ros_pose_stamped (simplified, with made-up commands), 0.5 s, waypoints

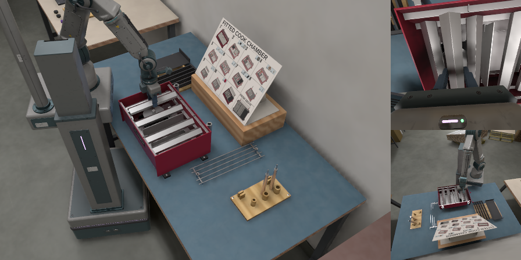R -84 -315 149, -1 -1 -100, -92 -38 1, 36. Base. Camera -1284 -351 1252, 67 -9 -74, -13 -99 0
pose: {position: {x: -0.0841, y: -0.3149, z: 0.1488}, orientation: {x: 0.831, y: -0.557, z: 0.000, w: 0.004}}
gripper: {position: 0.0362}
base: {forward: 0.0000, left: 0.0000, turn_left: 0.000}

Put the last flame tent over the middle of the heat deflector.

pose: {position: {x: -0.0834, y: -0.3153, z: 0.1198}, orientation: {x: 0.831, y: -0.556, z: 0.000, w: 0.002}}
gripper: {position: 0.0000}
base: {forward: -0.0001, left: 0.0000, turn_left: 0.000}
